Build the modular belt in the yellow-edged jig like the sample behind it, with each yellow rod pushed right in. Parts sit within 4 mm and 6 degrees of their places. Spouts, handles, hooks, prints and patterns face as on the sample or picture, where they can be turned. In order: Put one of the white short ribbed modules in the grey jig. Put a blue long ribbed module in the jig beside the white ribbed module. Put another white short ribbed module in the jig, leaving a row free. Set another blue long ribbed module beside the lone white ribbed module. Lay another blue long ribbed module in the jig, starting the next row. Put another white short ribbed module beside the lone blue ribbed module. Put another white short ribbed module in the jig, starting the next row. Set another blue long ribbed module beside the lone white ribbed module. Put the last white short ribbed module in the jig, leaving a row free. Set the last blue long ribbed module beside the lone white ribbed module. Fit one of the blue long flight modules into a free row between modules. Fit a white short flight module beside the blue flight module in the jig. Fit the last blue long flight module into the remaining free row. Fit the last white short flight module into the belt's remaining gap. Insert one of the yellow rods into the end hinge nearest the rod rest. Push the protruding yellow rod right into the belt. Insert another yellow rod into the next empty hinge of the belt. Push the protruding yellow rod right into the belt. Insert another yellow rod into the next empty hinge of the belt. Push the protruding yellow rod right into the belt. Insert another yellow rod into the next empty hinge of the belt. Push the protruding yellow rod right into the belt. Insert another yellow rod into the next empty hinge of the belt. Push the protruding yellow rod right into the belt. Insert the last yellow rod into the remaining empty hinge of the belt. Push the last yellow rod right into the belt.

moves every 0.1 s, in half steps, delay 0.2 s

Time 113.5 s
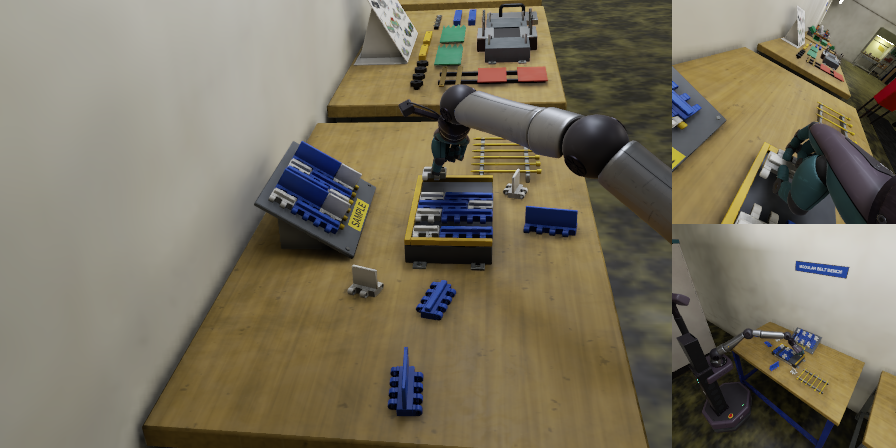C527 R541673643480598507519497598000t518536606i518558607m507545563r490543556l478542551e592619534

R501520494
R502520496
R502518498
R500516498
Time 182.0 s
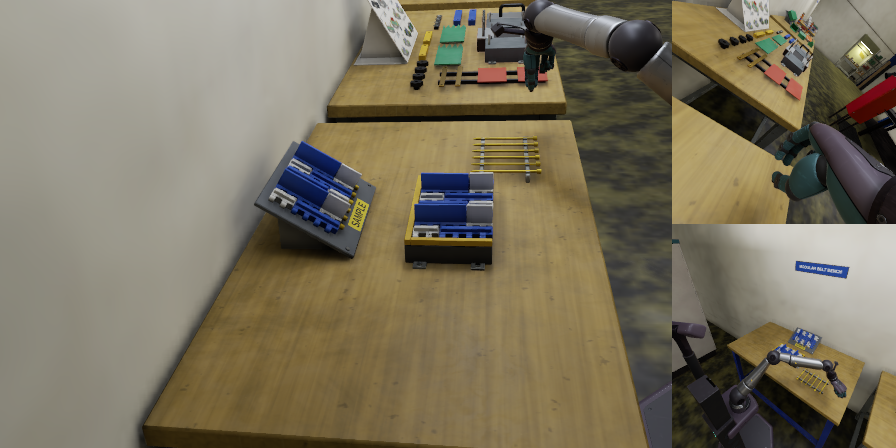C527 R617660744500600504525496597016t515532624i524562625m506562625r490540566l479539560e640607630

Rt500479503i498524503m499484482
Rt500466501i494536500m499481464
Rt500464497i494534496m499488459
Rt500475496m500498471
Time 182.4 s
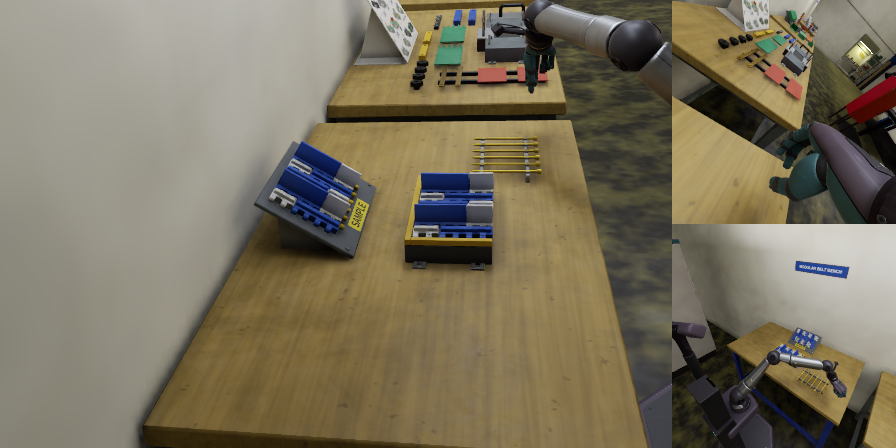C527 R617660744500600504525496597038t515513627i523584628m505546607r490540566l479539560e640607630

Ri495509497m501501485
Ri497503499m501500493
hold
hold
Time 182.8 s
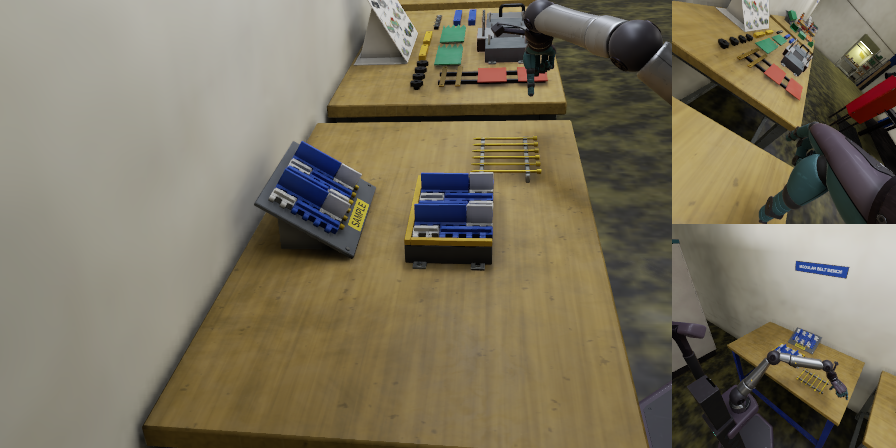C527 R617659744500600504525496597072t515489623i516606624m506544576r490540566l479539560e640607630

R497498490t500507501i500492502
R495498477t500511501i500488502
R487496458502498502500t500514500i500488501
R481496441501498504500t500511497i500488495
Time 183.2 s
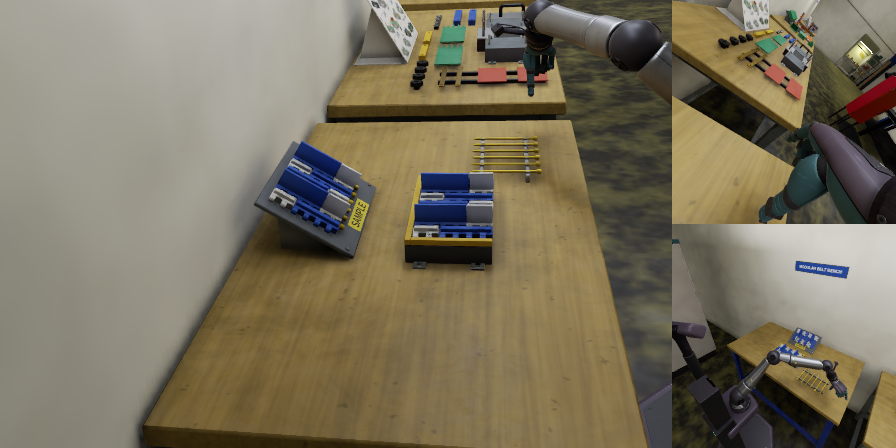C527 R616660743500600504525496597062t515494624i515599625m506543574r490540566l479539560e639607629

R474496422501498506500t500511491i500489490
R469498409501498506500t501513484i501487483
R468498403501498506500t501510486i501489487
R468498403501498506500t501511490i501490492
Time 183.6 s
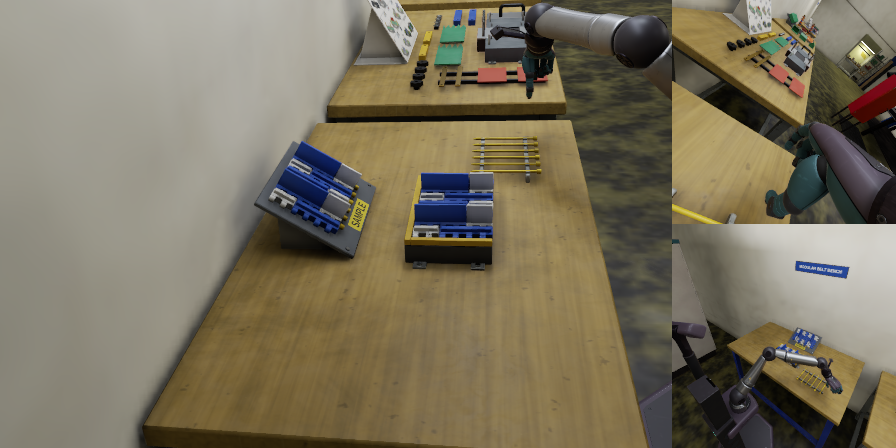C527 R612659731497600505523496597037t516511616i516582616m506543574r490540566l479539560e639602617

R468500403501498506500t501511496i501490498
R468502403501498504500t501514498i501488499
R468504403501498504500t501510500i501490500
R468508403501498504500i501495500
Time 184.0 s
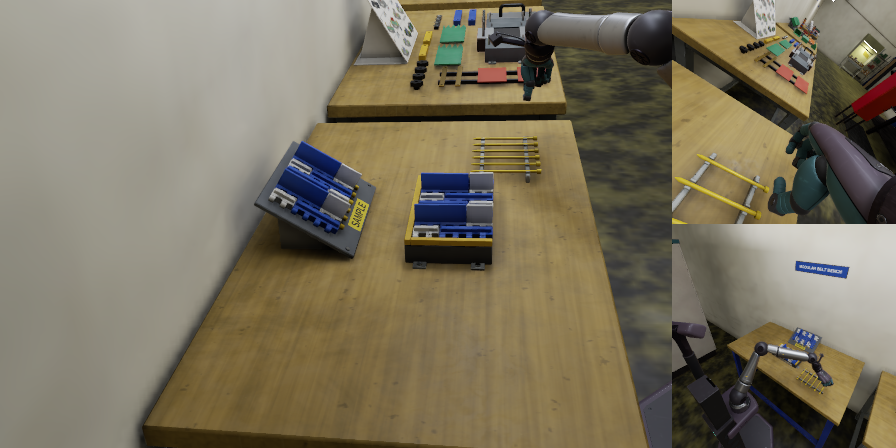C527 R606659714493600506522496597017t517524607i517569608m506543574r490540566l479539560e640597602

R468512405501498506500t500502500i500497500
R468518405501498506500t499498499i500497499e506498422
R470522407501498506500t500503496i502489495m500500498r500501498l500500498
R470526407501498506500t500501500i500499500m500501500r500501500l500499500
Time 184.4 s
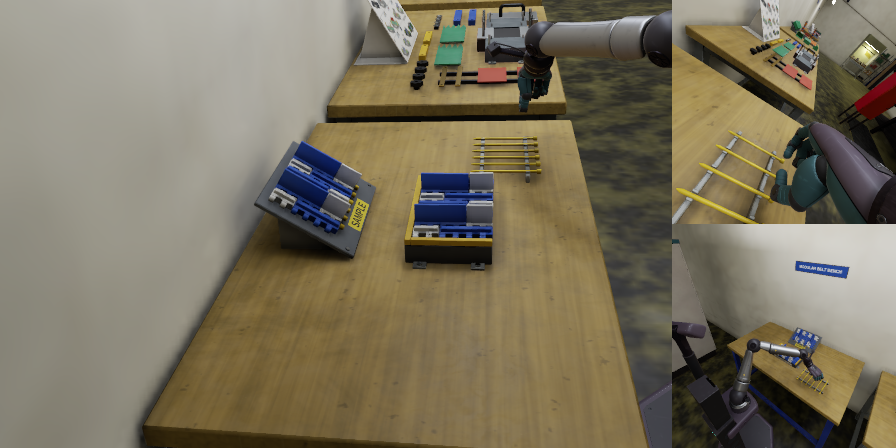C527 R600661697490599507521495598008t517530607i518563608m506543574r490540566l479539560e642595588

R469532409501498506500t501507498i501494498m500501499r500500499l500500499
R471540412501498504500t500500502i499505503m500500501r500500501l501500501
R472548418501498504500m500500501
R476556424501498504500r500500501
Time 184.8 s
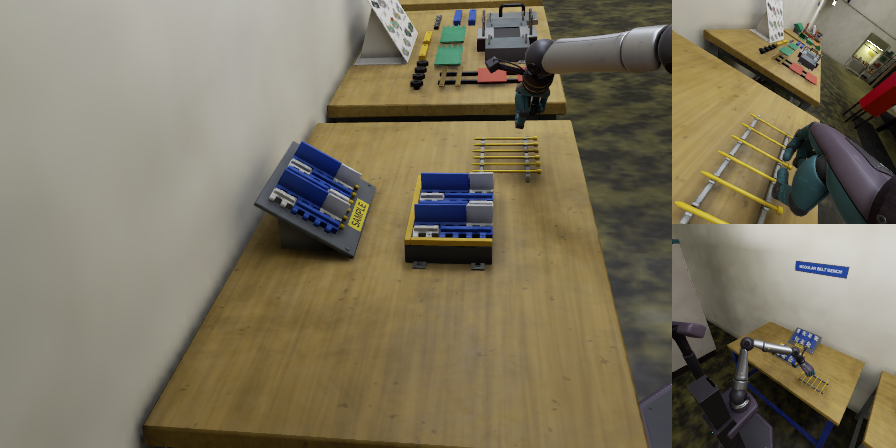C527 R594667680486599508520495598001t518534605i519557606m506544573r490540565l478539559e643596575

R480560439
R486562454
R493552475500500502500
R498538488
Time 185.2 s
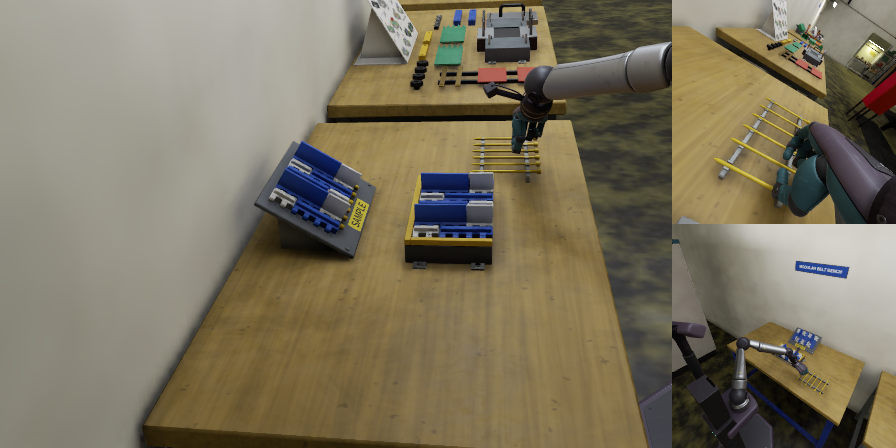C527 R590677668484598509520494598006t517532606i518561608m506544574r490540566l479539560e642600567

R502520498
hold
hold
hold
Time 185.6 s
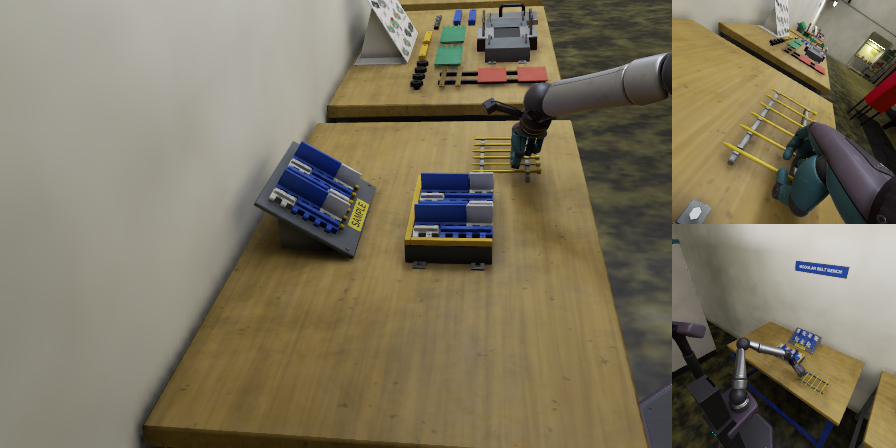C527 R589682667483598509520494598006t517532606i518561608m506544574r490540566l479539560e641602566

R502508500
R500518500
R502526502
R502526502
R504520502
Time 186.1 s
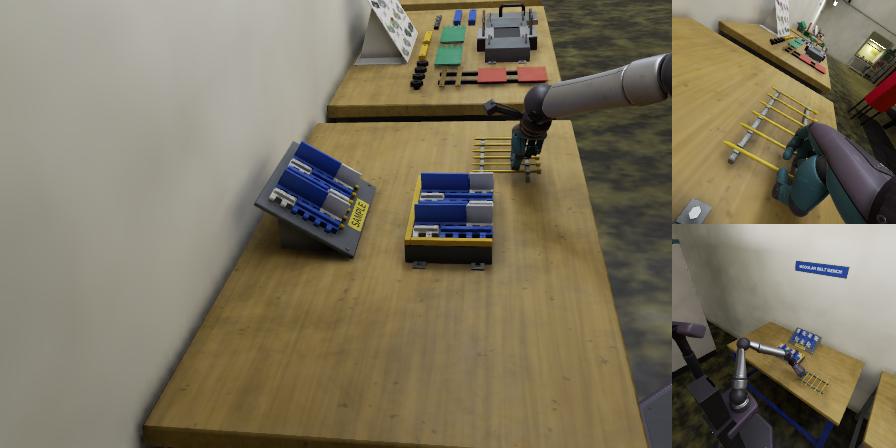C527 R589684667484598509520494598006t517532606i518561608m506544574r490540566l479539560e640603566

R502512500
hold
hold
hold
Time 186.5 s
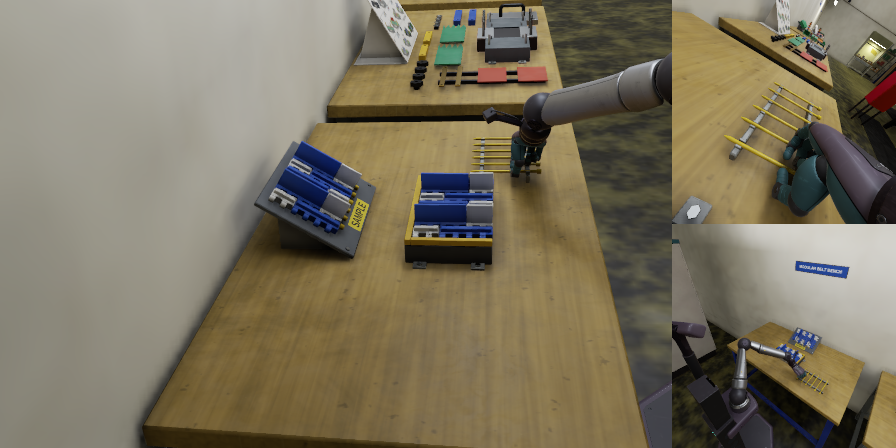C527 R589688667484598509520494598006t517532606i518561608m506544574r490540566l479539560e638604566

Rt500505500i500495500
hold
Ri500495500
Ri501494500
Rt500497500
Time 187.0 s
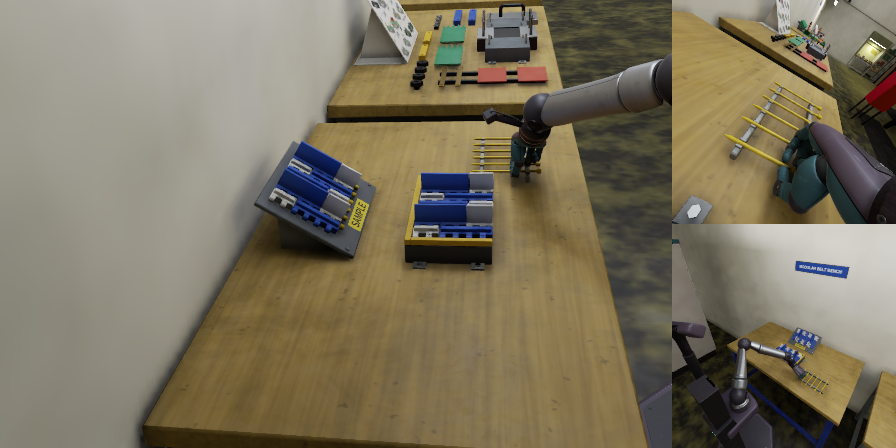C527 R589688667484598509520494598000t517536607i518557608m506544574r490540566l479539560e638604566

Ri500499499
Rt500500499i500499498m500500498r500500499l500500499
Rt500504498i500497498m500500497r500500497l500500497
Rm500500497
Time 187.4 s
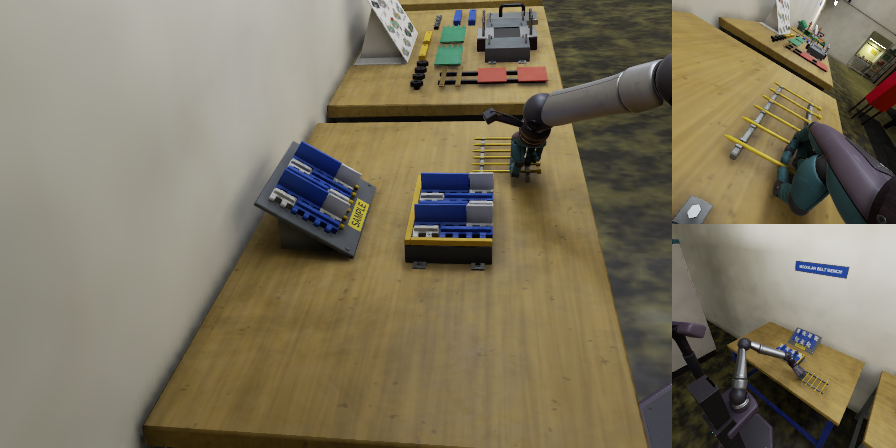C527 R589688667484598509520494598000t517534606i519554608m506544574r490540566l479539559e638604566

Rm500500497r500500497
Rm500500497r500500497l500500498
Rm500500497
Rm500500497r500501498l500501498
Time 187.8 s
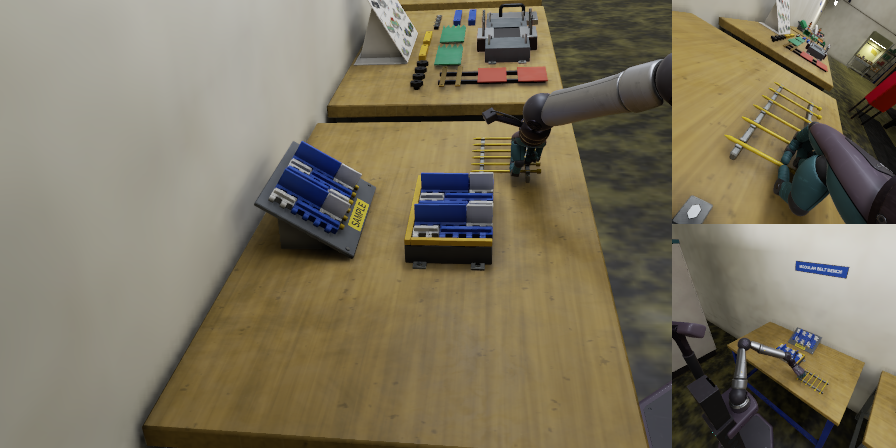C527 R589688667484598509520494598000t517536605i519553607m506544570r490540562l479539556e638604566

R502494502i501497499
R504484501
R513474494496500501500
R524468483492500503500
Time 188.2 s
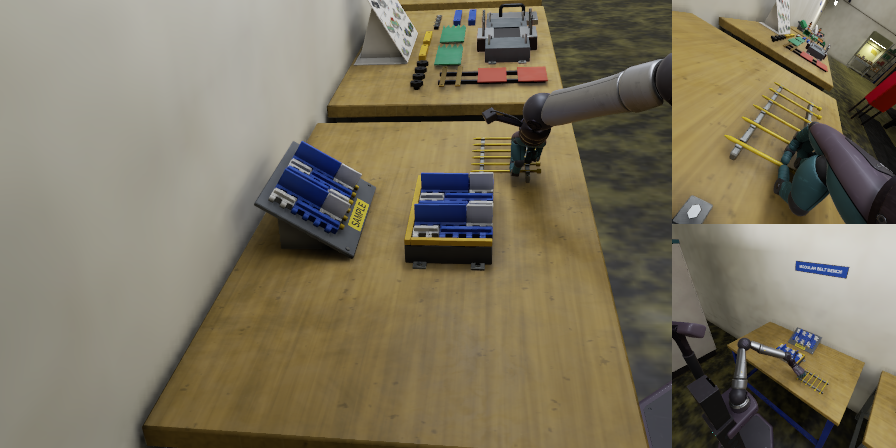C527 R589687667484598509520494598000t517537606i519552608m506544567r490541560l479540555e639604566

R543472467487500504500
R555476449483500506500
R562484427477500507500
R562488411471500508500
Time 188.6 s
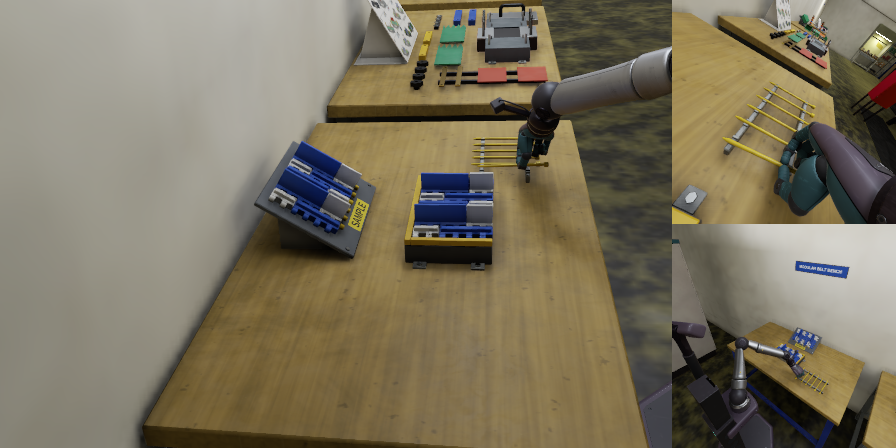C527 R595682661481598503520501598000t517536606i520552608m506544567r490541560l479540555e647596565

R550496398469500508500
R534500390467500508500
R514502391469500508500
R499504397473500509500
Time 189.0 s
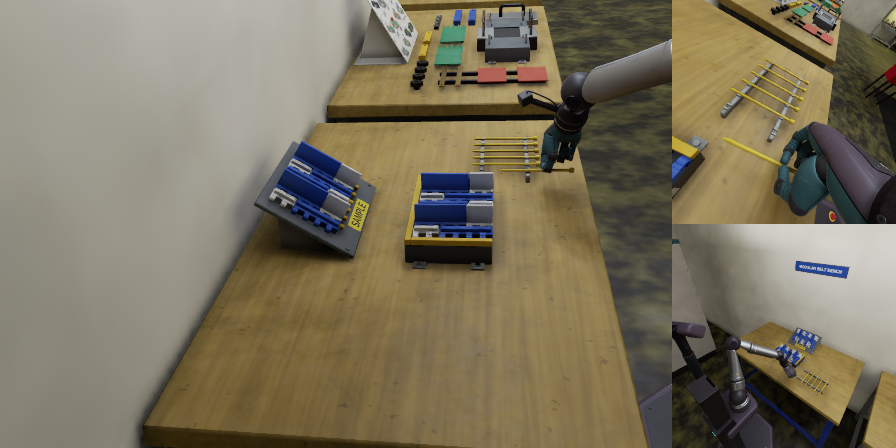C527 R604681644476596485519519596000t517536606i520552608m506544567r490541560l479540555e664586564

R494504421479500505500
R493504447485500504500
R495502473t501502500i500497498r500501499
hold
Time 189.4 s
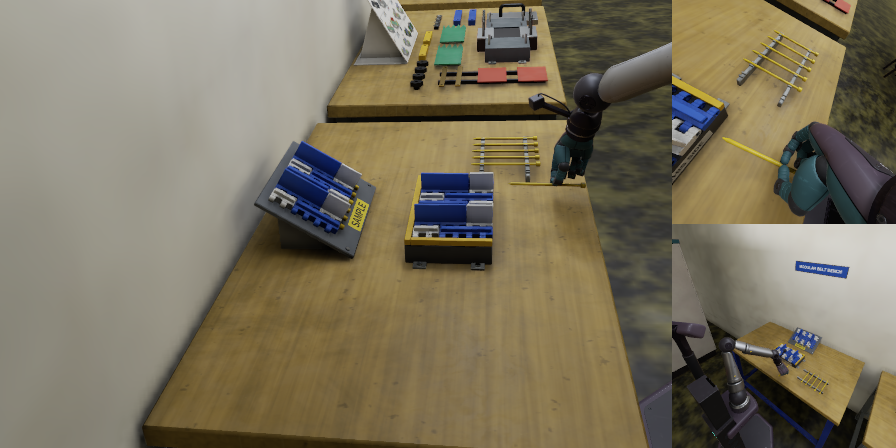C527 R603681629473592473518532593000t517536606i520552608m506544567r490541560l479540555e672583563

hold
hold
hold
hold
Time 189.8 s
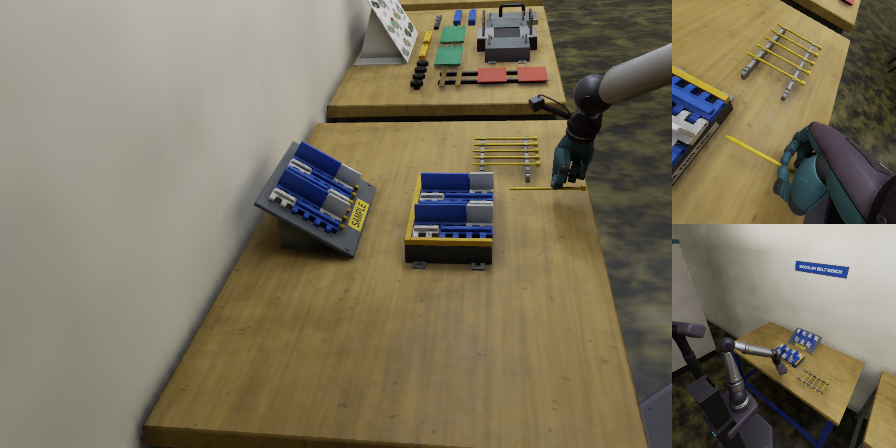C527 R602682626472592471518535592000t518536606i519552608m506544567r490542560l479540554e673582564

hold
R502500502
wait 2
R487500506501496504500
R474502511501494506500
R468502514501496506500
R470502510
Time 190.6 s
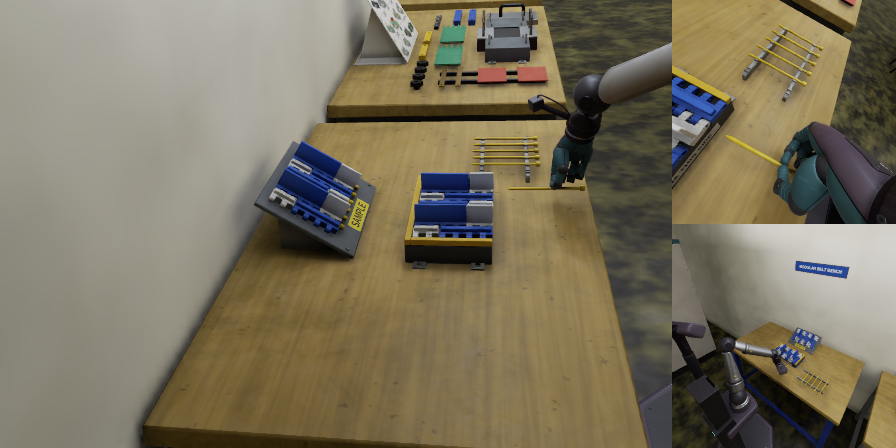C527 R600682627471591471516534593000t518536606i519552608m506544567r490542560l479540554e672583564

R475500507
R477500505
R475498507
R475498507
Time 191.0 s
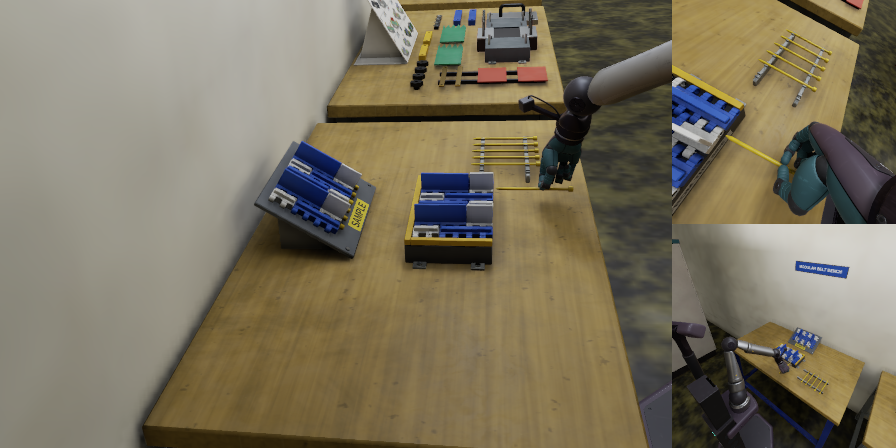C527 R595682628470591471515534593000t518536606i519552608m506544567r490542560l479540554e667584565

R481498506
hold
hold
hold
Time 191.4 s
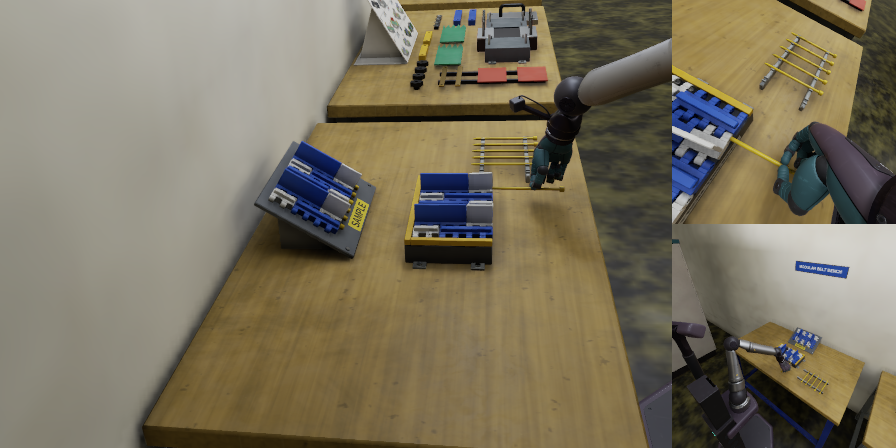C527 R591682629470591471515534593000t518536606i519552608m506544567r490542560l479540554e664586565

hold
R496500503t500505498i501494496
R485500504t501509496i502491493m500500499l500500499
R469498508t502512494i503488491m500501498r499500498l500501498
R452498510m500500497
R436498514m500501497r499501497l500501498
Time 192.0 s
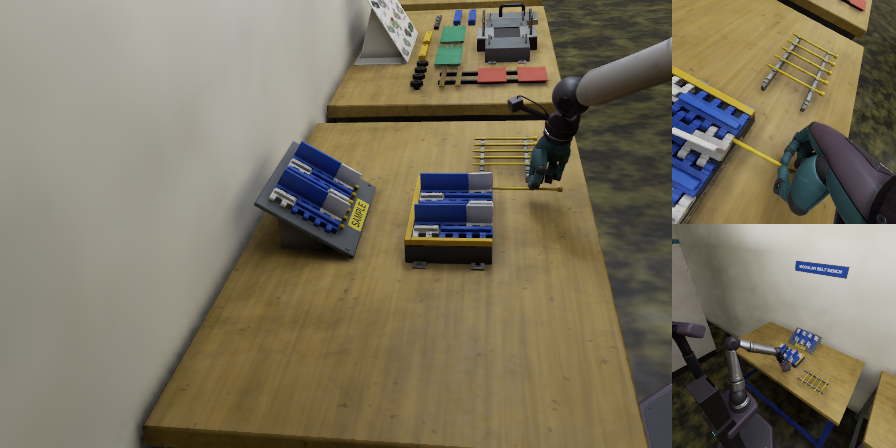C527 R590682629470591471515534593000t518537606i519552608m506544567r490542559l478540554e662587565

R428500513r500501498
R434500512i503487491
R450498510
R471498506
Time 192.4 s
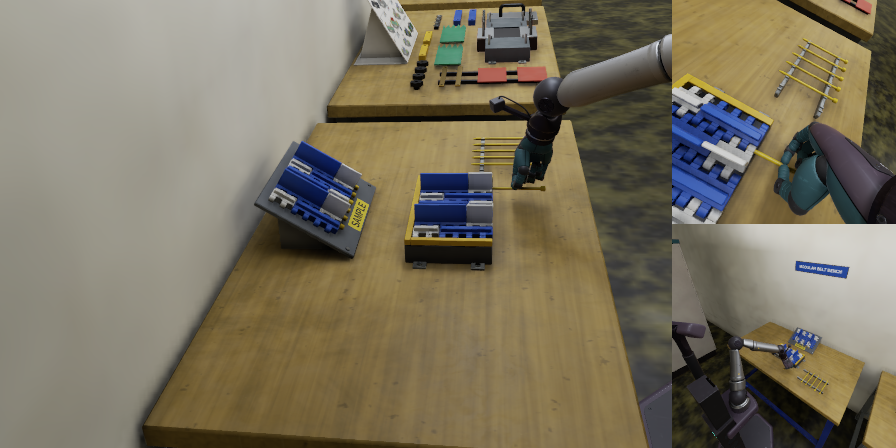C527 R579682631470591471515534593000t517537606i519552608m507545563r490543557l478542552e653591567

hold
hold
R502500502
hold
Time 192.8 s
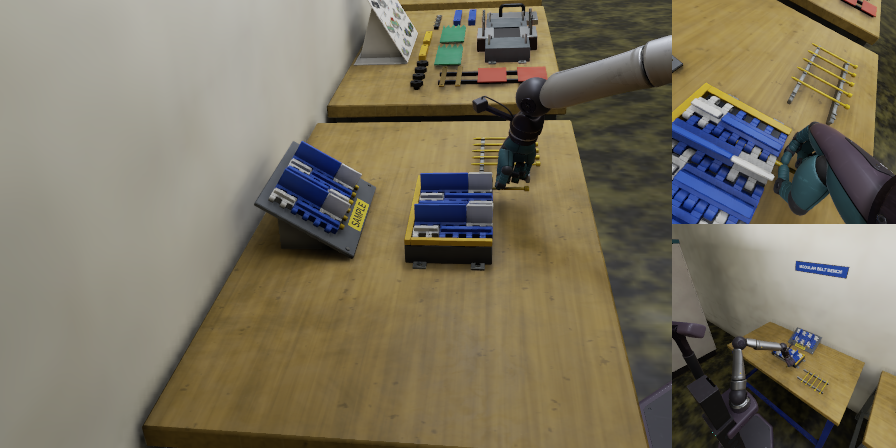C527 R573682632470591471515534593000t518537606i519552608m507545563r490543556l478542552e650593567

Rt501509496i502490493
R502498500t501503499i501496498
R500498498t500499500i500501500
Rt500496500i499503500
R500498498t500494500i499505500
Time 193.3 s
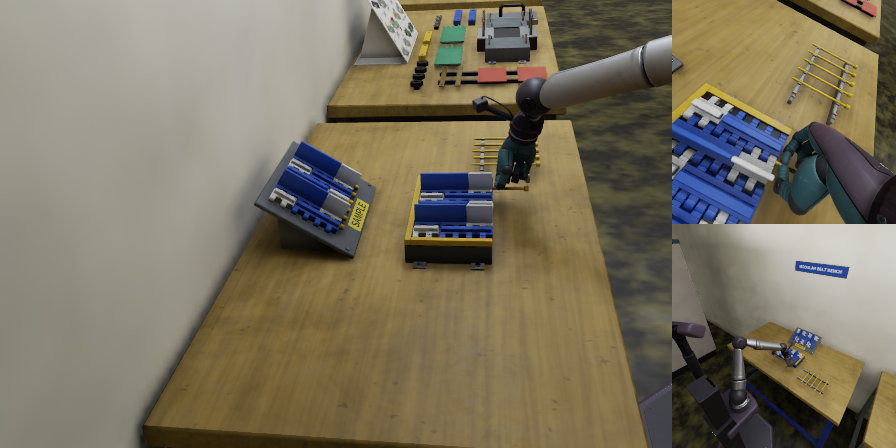C527 R574682632470591471515534593000t518537606i519552608m507545563r490543556l478542552e650593567

Rt500489502i498514500m500499505r500499502l500500502
R504496501t500495501i499511500m500500505r500498506l501498505
R507484507i499507499m500500506r500498506l500499503
R515470508500500502500t500502499m500500506r500499503l501497504
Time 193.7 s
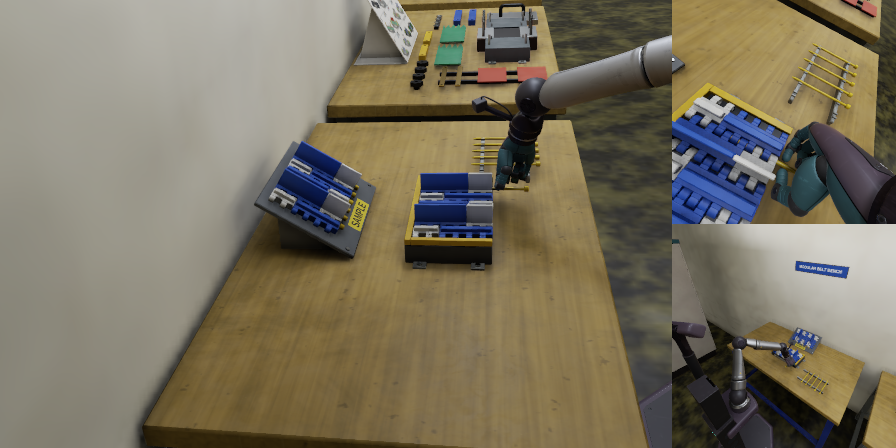C527 R573682632470591471515534593012t518528607i518564608m507544567r490542559l478541553e650593567

R546468490499502506500i500499500r500500502l501498503e550474488
R577476464497506508500m500499504r500500502l501499504
R600484442497508510500l500500502
R600488440497510510500r500500502
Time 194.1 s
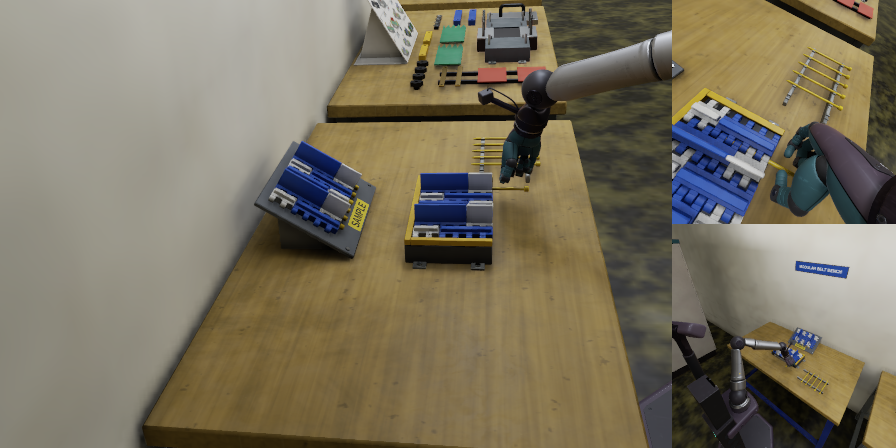C527 R580677630467590471515535592010t518530606i518565608m507544573r490541563l479538558e658589565

R572494459497506508500r500500502l500501501
R537498481
hold
hold
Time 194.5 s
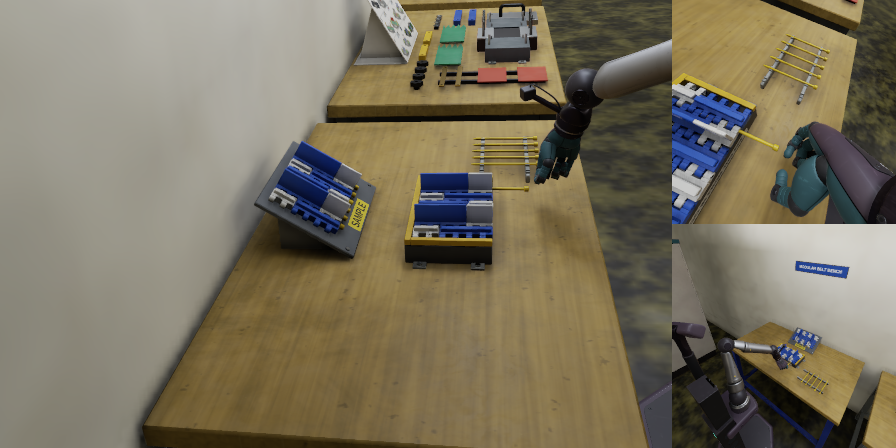C527 R593676622461588471517538591009t518530606i518564608m507543574r490541566l478539560e674583563

hold
R500516500
R496530501
R485532504
